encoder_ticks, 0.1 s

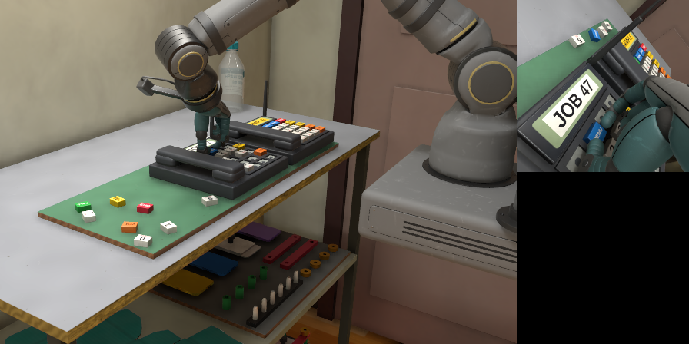R joints -21 43 23 84 -43 86 146, 447 185 747, 1 0 -100, 2 -100 0, 8, tips 14 25 90, 15 53 91, 5 38 53. Torso joints 384. Base. Camera -121 992 1094, 47 -80 -36, -85 -52 4
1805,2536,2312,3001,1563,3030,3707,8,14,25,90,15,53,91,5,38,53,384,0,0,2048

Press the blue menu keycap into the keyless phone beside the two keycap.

1805,2543,2309,2999,1563,3028,3705,0,16,35,85,17,42,86,5,38,52,383,0,0,2048
